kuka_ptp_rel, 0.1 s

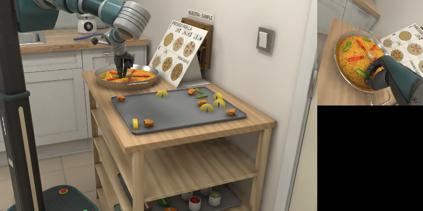R joints 49 75 -88 136 24 -45 50, 356 -149 70, 0 0 -100, 84 54 0, 12, tips 15 32 125, 24 60 126, 7 59 125, -10 42 59, -22 40 54. Torso joints 803. Base. Camera -541 -1327 519, 64 66 -38, 72 -69 1

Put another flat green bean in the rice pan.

PTP_REL {A1 -0.65, A2 -0.62, A3 -0.45, A4 -0.90, A5 -1.42, A6 0.46, A7 0.74}
GRIP(0.0)
